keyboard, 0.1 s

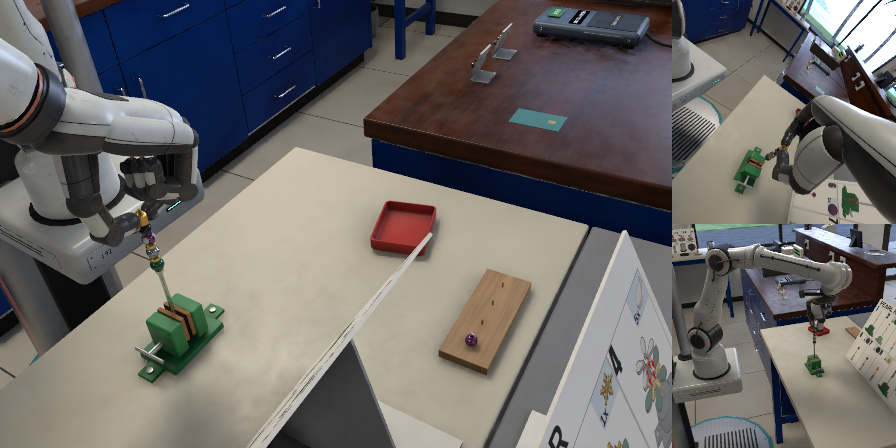R -234 391 521, 0 100 1, 56 0 83, 1, tips 24 50 154, 26 79 157, 9 64 89, -14 61 79, -31 59 72. Camera 579, -5 61 79, 100 8 0

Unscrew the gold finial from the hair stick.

> z3 thumb 0 -4 0 index 0 3 0
